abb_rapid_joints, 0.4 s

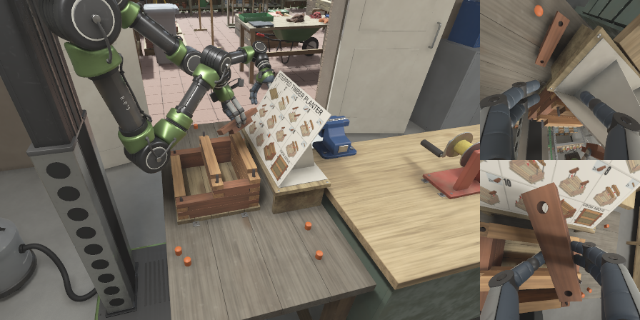R joints -32 6 126 16 -110 108, 457 -19 1125, 38 -25 -89, 22 -91 35, 33, tips 0 -26 144, 12 22 146, -12 26 146. L joints 18 39 55 57 -100 117, 643 273 1050, -25 -37 -89, 51 -83 21, 61, tips 0 40 145, 12 -39 146, -12 -38 146. Torso joints 775. Base. Camera 230 -921 1626, 21 78 -59, 97 -25 1
T_ROB_R: MoveAbsJ [-32.2,6.3,125.8,15.8,-110.5,107.8], vmax, fine, tool0;
T_ROB_R: g_MoveTo 32.9;
T_ROB_R: Set_thumb [0.0,-25.7,143.8];
T_ROB_R: Set_index [11.5,22.4,146.3];
T_ROB_R: Set_middle [-11.5,26.2,146.1];
T_ROB_L: MoveAbsJ [18.5,39.3,54.6,56.7,-99.7,117.0], vmax, fine, tool0;
T_ROB_L: g_MoveTo 61.3;
T_ROB_L: Set_thumb [0.0,39.8,144.9];
T_ROB_L: Set_index [11.5,-38.6,146.3];
T_ROB_L: Set_middle [-11.5,-38.4,146.4];
Set_torso [774.9];
Set_base [0.0,0.0,0.0];

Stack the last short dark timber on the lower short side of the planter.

T_ROB_R: MoveAbsJ [-37.6,18.2,121.3,27.9,-106.3,142.2], vmax, fine, tool0;
T_ROB_R: g_MoveTo 18.3;
T_ROB_R: Set_thumb [0.0,4.6,131.1];
T_ROB_R: Set_index [11.5,-5.5,134.3];
T_ROB_R: Set_middle [-11.5,-1.7,135.1];
T_ROB_L: MoveAbsJ [18.5,39.3,54.8,56.7,-99.8,117.1], vmax, fine, tool0;
T_ROB_L: g_MoveTo 61.6;
T_ROB_L: Set_thumb [0.0,40.1,144.9];
T_ROB_L: Set_middle [-11.5,-38.8,146.4];
